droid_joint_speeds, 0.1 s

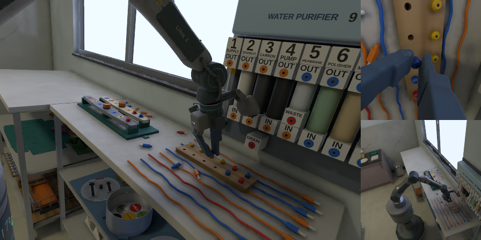R joints 5 39 90 1 33 87, 708 -53 905, 30 -2 -95, 95 -5 30, 12. Torso joints 134. Base. Camera 292 -493 1197, 50 80 -33, 87 -48 15

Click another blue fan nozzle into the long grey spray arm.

[-0.40, -0.37, 0.49, -0.14, -0.17, 0.32, 0.92, 0.000, 0.000, 0.000, 0.00]
